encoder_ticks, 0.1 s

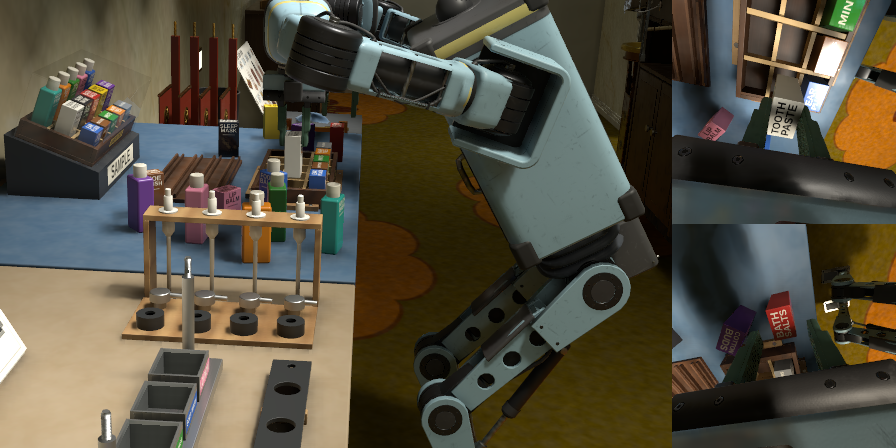R joints 130 59 -82 139 105 -97 -9, 343 -229 110, 1 -1 -100, -100 0 -1, 52. L joints 137 33 -92 117 -74 90 -7, 416 108 121, -1 0 -100, -100 1 1, 29. Torso joints 357. Base. Camera 298 1829 525, 2 -95 -31, -100 -3 4
3531,2724,1111,3630,3243,945,1943,52,3611,2427,999,3382,1208,3072,1969,29,357,0,0,2048

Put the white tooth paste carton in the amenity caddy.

3526,2725,1109,3631,3236,947,1942,52,3608,2429,996,3389,1199,3068,1976,23,357,0,0,2048
